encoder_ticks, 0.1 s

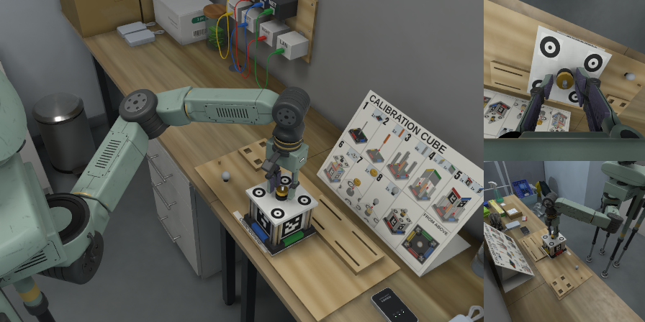R joints -45 105 75 93 74 104 107, 736 -29 169, 0 0 -100, -36 93 1, 40. Torso joints 550. Base. Camera 250 -649 985, 37 63 -68, 86 -50 1
1533,3246,2904,3104,2886,3228,3270,40,550,0,0,2048

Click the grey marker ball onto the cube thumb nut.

1533,3256,2895,3094,2876,3238,3266,40,550,0,0,2048
